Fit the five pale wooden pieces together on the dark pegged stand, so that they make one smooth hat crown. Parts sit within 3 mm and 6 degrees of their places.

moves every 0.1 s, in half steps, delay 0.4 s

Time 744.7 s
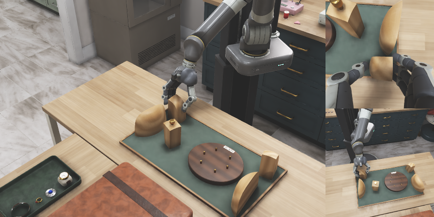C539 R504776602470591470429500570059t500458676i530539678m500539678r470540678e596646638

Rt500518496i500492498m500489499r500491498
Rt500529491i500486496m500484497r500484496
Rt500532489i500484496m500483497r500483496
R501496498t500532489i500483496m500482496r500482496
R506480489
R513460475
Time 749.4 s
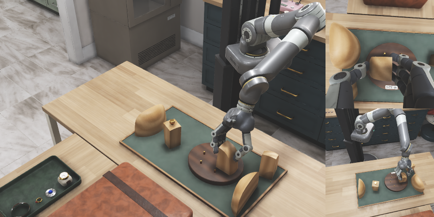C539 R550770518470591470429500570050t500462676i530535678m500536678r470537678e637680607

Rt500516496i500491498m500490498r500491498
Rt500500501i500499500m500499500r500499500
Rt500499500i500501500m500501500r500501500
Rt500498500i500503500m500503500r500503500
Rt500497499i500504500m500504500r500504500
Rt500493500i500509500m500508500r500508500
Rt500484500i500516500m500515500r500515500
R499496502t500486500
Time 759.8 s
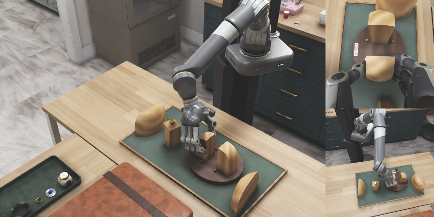C539 R529776537529591469429499430065t500455676i530543679m500543678r470543678e579669612

R470440534490472518500
R469450535491472520500
R466460536493470521500
R466466536493470521500
R464474537494470519500
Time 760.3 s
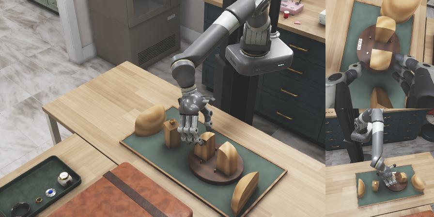C539 R525765541524592468440489421079t500448676i530550678m500550678r470550678e581663618

R463478539494470519500
R465484538494472519500
R465488538496472520500
R464490537495470522500
R463494539496470520500
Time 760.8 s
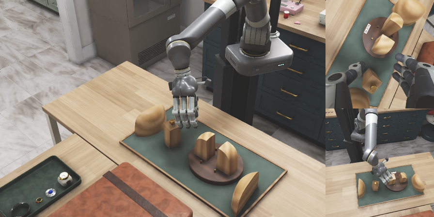C539 R515754552516593466469472409079t500448676i530550678m500550678r470550678e580655628

R462498541496472520500
R463500539497470521500
R463502539497470521500
R462506541497472521500
R460510544499472522500
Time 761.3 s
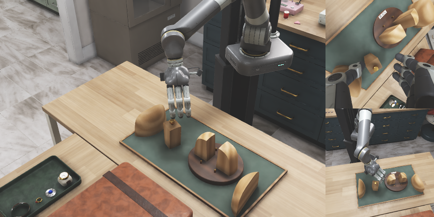C539 R505751562507593464502464407079t500448676i530550678m500550678r470550678e578651636

R457510545499472522500
R456514547499472522500
R454520546499472522500
R454524546501474519500
R457526540502478517500e478508502
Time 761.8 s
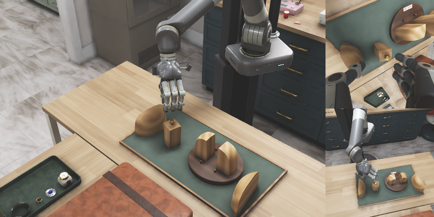C539 R493752573498593462536465413079t500448676i530550678m500550678r470550678e574648642

R466526529502486513500
R479522518501492507500
R491512509500496504500
R496504503
hold
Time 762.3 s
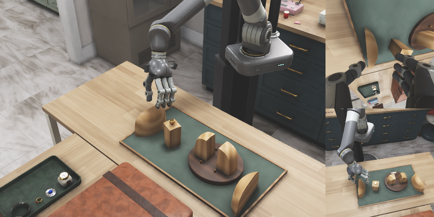C539 R481758586491592461563475426079t500448676i530550678m500550678r470550678e568649646

hold
hold
R499524493t500504500i500496500m500496500r500496500
R497548485t500505500i500495500m500495500r500495500
R494562481t500505500m500495500
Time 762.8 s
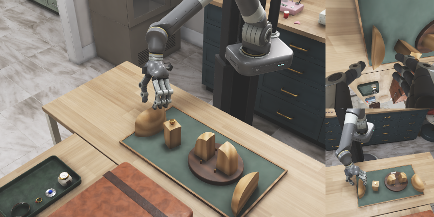C539 R477761588489591460566477429079t500448676i530550678m500550678r470550678e566650646

R495558484t500505500i500495500m500495500r500495500
R498546487t500505500i500495500m500495500r500495500
R497532489t500505500i500495500m500495500r500495500
R498516495t500505500i500495500m500495500r500495500
Rt500505500i500494500m500495500r500494500
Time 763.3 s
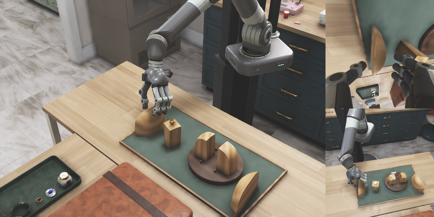C539 R477770585489591461566477429071t500451676i530546679m500546678r470546678e562654642

Rt500505500i500494500m500495500r500494500
Rt500505500i500494500m500495500r500494500
Rt500505500i500494500m500494500r500494500
Rt500505500i500494500m500494500r500494500
Rt500505500i500494500m500494500r500494500
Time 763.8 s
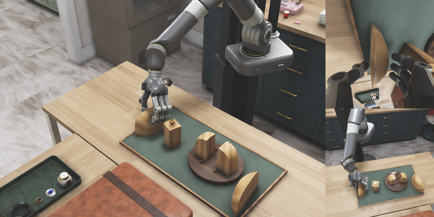C539 R476777583489591461566477429058t500458676i530539679m500539678r470539679e559657639

Rt500505500i500494500m500494500r500494500
Rt500505500i500494500m500494500r500494500
Rt500501500i500498500m500494500r500494500
Rm500500499r500494500
Ri500500499m500500499r500494499
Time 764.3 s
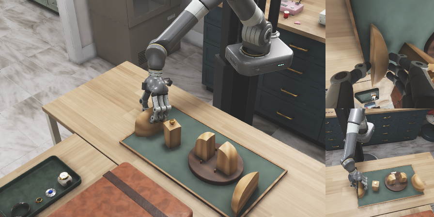C539 R476777583489591461566477429044t500464676i530530679m500531678r470531679e559657639

Rr500494499
Rt500507498i500495499m500495499r500497499
Rt500519494i500488497m500489497r500492497
Rt500529489i500483495m500484496r500486495
Rt500531488i500483494m500483495r500484494
